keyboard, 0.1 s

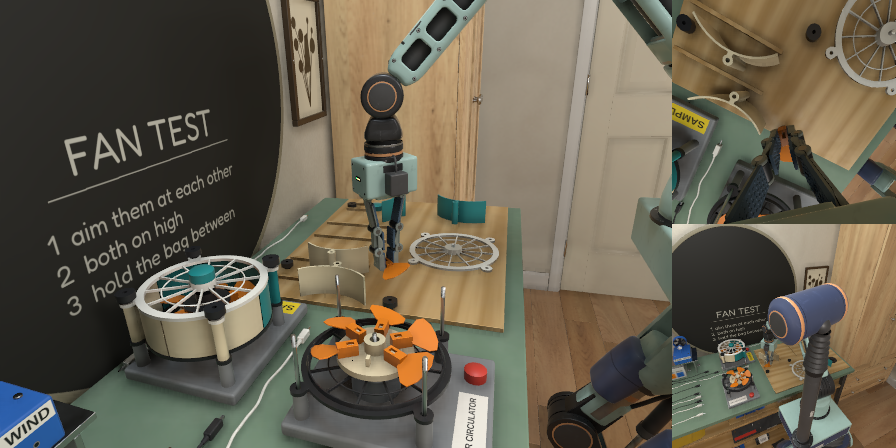R 69 342 714, 0 100 0, 92 0 39, 13. Base. Camera 442, -2 36 93, 100 6 0

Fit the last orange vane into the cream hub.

> a5 r8 s23 e4 x13
